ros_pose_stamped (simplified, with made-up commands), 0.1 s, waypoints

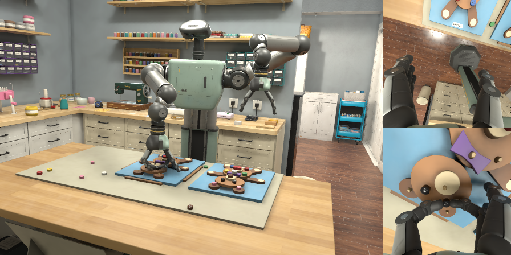R 676 -26 902, 0 1 -100, -54 84 1, 10, tips 0 -16 129, 23 78 145, 0 11 130, -23 84 143. L 373 351 1133, 0 0 -100, 0 -100 0, 126, tips 0 76 145, 23 -74 147, 0 -74 147, -23 -74 147. Base. Camera 1864 349 1324, -96 -20 -19, -21 98 4
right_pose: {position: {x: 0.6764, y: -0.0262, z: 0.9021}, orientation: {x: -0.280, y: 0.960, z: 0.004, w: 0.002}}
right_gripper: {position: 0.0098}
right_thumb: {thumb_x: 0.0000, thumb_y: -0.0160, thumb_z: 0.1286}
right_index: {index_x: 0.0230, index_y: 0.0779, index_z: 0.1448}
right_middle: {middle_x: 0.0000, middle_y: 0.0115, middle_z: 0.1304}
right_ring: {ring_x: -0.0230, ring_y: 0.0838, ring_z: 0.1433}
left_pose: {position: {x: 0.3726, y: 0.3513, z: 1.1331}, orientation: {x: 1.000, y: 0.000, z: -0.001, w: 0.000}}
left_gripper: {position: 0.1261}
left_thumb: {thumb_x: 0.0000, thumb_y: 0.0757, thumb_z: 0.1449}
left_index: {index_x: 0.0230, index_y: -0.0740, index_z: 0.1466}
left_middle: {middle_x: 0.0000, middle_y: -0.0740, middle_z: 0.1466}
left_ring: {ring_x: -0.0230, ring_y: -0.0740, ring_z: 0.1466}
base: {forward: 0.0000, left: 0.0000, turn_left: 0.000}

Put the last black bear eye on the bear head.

right_pose: {position: {x: 0.6763, y: -0.0267, z: 0.9026}, orientation: {x: -0.280, y: 0.960, z: 0.004, w: 0.002}}
right_gripper: {position: 0.0108}
right_thumb: {thumb_x: 0.0000, thumb_y: -0.0166, thumb_z: 0.1283}
right_index: {index_x: 0.0230, index_y: 0.0777, index_z: 0.1448}
right_middle: {middle_x: 0.0000, middle_y: 0.0125, middle_z: 0.1304}
right_ring: {ring_x: -0.0230, ring_y: 0.0851, ring_z: 0.1431}
left_pose: {position: {x: 0.3731, y: 0.3514, z: 1.1323}, orientation: {x: 1.000, y: 0.000, z: 0.000, w: 0.000}}
base: {forward: -0.0005, left: -0.0003, turn_left: -0.001}
